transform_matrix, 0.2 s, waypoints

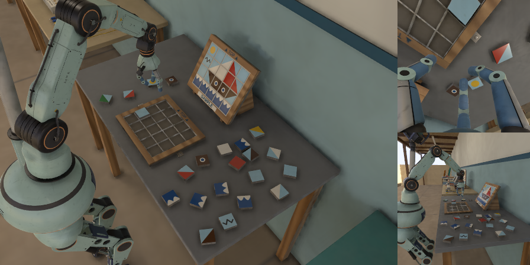R 457 207 102, 0 0 -100, -17 99 0, 50, tips 0 -64 147, 15 9 146, -15 9 147. Base. Camera -17 -893 1074, 37 56 -74, 84 -55 1
matrix: -0.985 -0.171 0.002 0.457 -0.171 0.985 -0.001 0.207 -0.002 -0.001 -1.000 0.102; gripper: 0.050; thumb: 0.000 -0.064 0.147; index: 0.015 0.009 0.146; middle: -0.015 0.009 0.147
base: 0.000 0.000 0.000

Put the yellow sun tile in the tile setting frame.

matrix: -0.991 -0.136 0.002 0.462 -0.136 0.991 -0.001 0.216 -0.002 -0.001 -1.000 0.098; thumb: 0.000 -0.064 0.146; middle: -0.015 0.008 0.147
